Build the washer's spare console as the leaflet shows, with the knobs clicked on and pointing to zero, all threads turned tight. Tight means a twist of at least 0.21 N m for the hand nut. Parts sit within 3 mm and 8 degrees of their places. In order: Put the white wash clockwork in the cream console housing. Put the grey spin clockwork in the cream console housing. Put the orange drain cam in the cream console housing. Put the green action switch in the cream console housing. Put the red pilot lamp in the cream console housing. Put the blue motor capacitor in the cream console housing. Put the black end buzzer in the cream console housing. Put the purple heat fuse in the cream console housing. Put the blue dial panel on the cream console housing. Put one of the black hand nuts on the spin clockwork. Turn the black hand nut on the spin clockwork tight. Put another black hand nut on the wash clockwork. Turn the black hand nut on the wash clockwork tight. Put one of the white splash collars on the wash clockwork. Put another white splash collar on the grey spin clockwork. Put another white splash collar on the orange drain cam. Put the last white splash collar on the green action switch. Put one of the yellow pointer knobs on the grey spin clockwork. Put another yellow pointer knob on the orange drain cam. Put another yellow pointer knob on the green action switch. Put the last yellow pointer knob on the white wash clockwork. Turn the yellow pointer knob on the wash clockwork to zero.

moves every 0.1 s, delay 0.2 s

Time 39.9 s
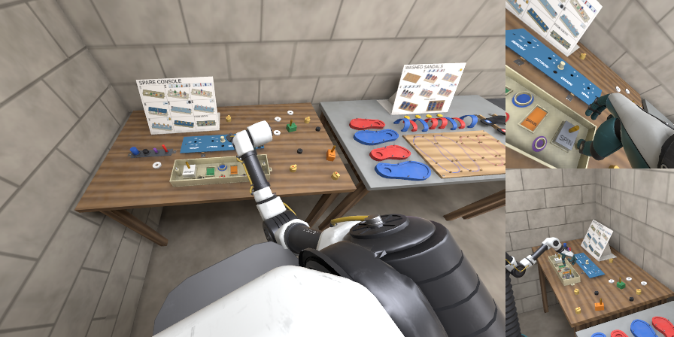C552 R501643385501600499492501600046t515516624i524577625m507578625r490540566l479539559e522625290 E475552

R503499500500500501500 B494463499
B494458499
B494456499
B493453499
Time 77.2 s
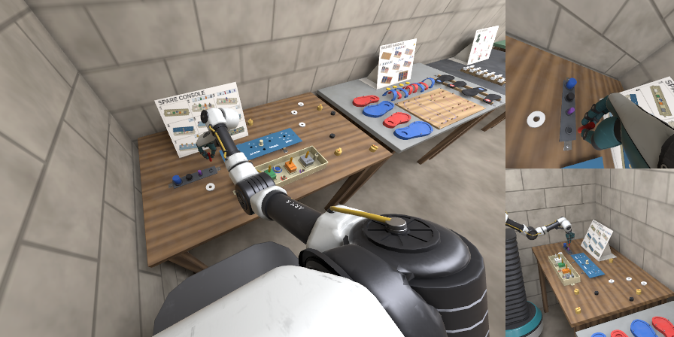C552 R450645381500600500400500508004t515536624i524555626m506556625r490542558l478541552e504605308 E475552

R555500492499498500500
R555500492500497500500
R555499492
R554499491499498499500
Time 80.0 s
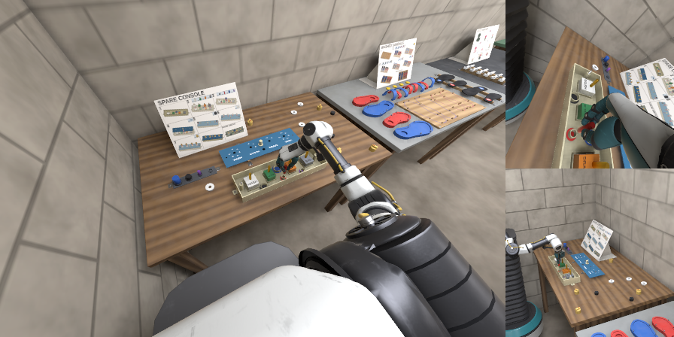C552 R538655370500600500400500495004t515536624i524555626m506556625r490543557l478541552e581609297 E475552

R499508499
R500505499
R499505499
R499506499
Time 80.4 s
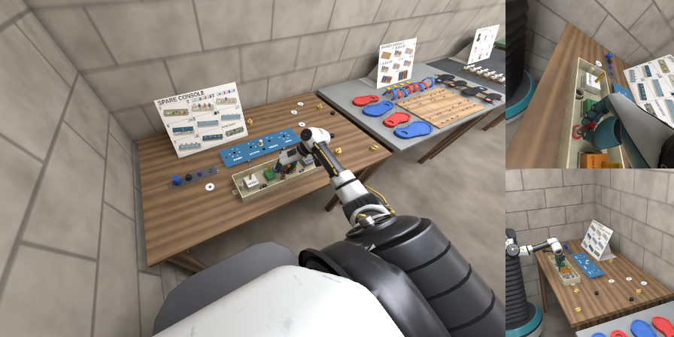C552 R538662370500600500400500495004t515536624i524555626m506556625r490543557l478541552e578612296 E475552

R499505499
hold
R500500499
hold
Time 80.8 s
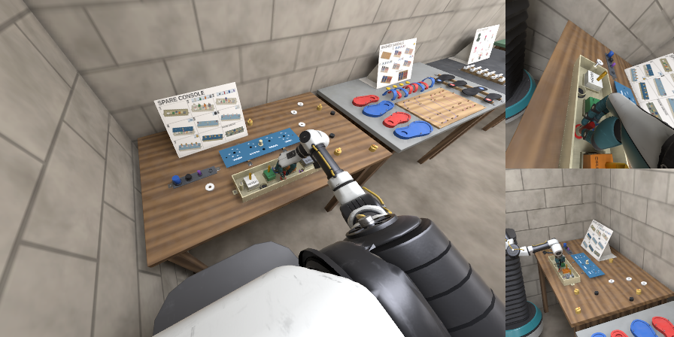C552 R538665370500600500400500495004t515536624i524555626m506556625r490543557l478541552e576613296 E475552

hold
R499498499
hold
hold
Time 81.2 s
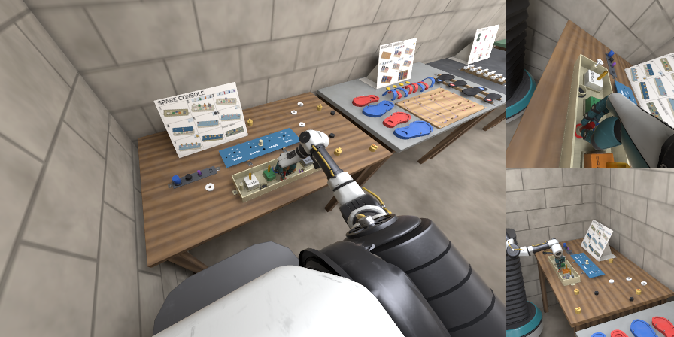C552 R538665370500600500400500495004t515536624i524555626m506556625r490543557l478541552e576613296 E475552

Rt500504499i499498499m500499499
R500497499t501500500i500499500m500499500
Rt500498500i500502500m500502500
Rt500496500i500504500m500504500
Rt500496500i500505500m500505500
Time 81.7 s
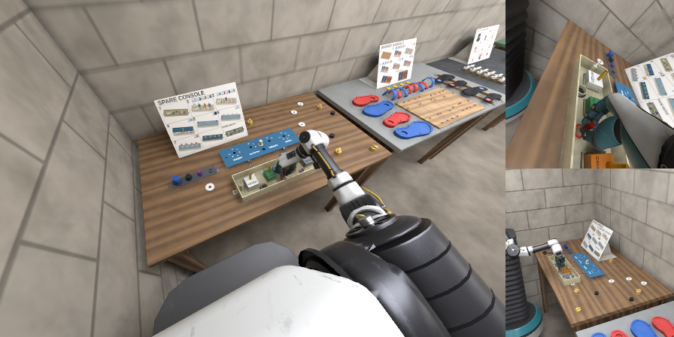C552 R538665370500600500400500495005t515536625i524555626m506557625r490543557l478541552e576613296 E475552

Ri500505500
Rt500499500r500499504l500500502
Rl501497503
Rr500500504l501498505
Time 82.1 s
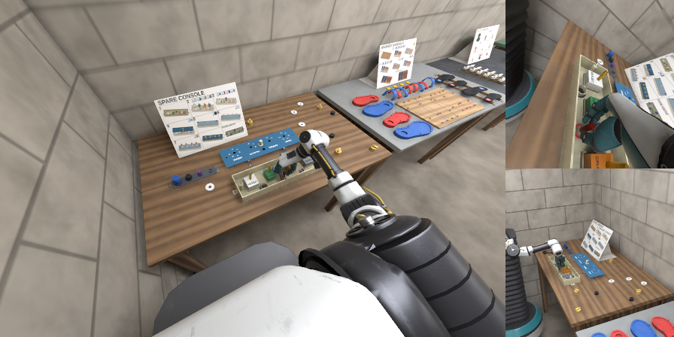C552 R538665370500600500400500495014t515531625i524560626m506562626r490543557l478541552e577613296 E475552

R499491499r500501503l500500503
R499477499r500500502l500500503
R498462500t500489500i500511500m501511500r500500502
R497452500500501500500t500488500i500513500m501513500l500500502
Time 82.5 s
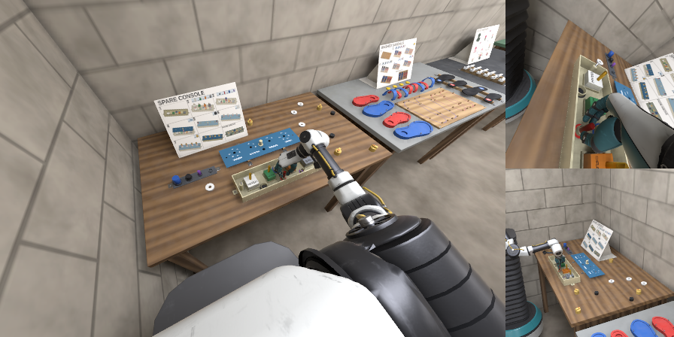C552 R538664370500600500400500495016t515531625i524562626m506562626r490542562l479539557e577612296 E475552

R486454504500505500500r500499501l501500502
R470466510499511500500r500499501
R456482515499515501500
R449491518500517500500r500499501
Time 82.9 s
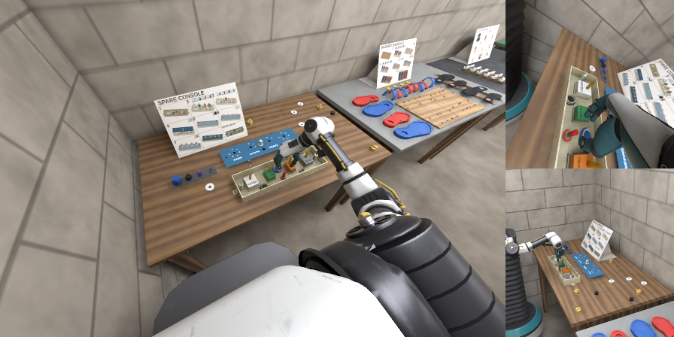C552 R536647371500600501400501498038t515520625i524574626m507574626r490542564l478539559e582607299 E475552

R447497518500518500500
R447499518500519500500
R448499518501519500500
R448498518501519499500
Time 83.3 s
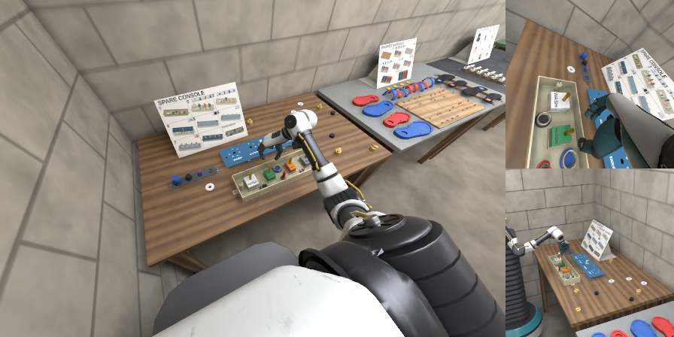C552 R519642377500600500402500518040t515519625i524575626m507575626r490541565l479539560e562615303 E475552

R449499518501518499500
R447499518501518500500
R448499518501519500500
R449499518501519499500
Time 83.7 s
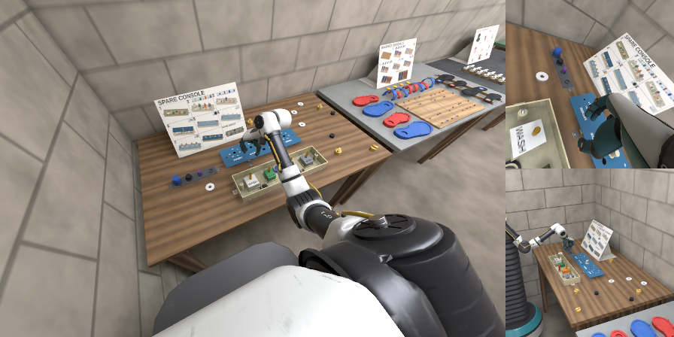C552 R495642386500600499412500547041t515519625i524575626m507575626r490540566l479539560e536618304 E475552

R449499518501518499500
R450499517501518499500
R456499515501516500500
R463499512501513500500
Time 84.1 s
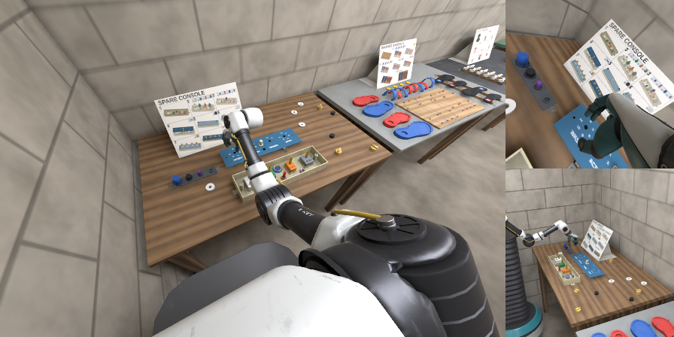C552 R474642394500600499427501569041t515519625i524575626m507575626r490540566l479539560e513613305 E475552

R476499507501508499500
R489499503501504499500
hold
hold
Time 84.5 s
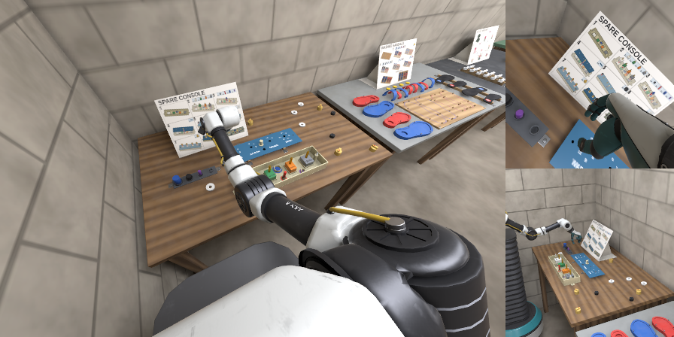C552 R458642399500600499441501581041t515519625i524575626m507575626r490540566l479539560e501604307 E475552

hold
hold
hold
hold
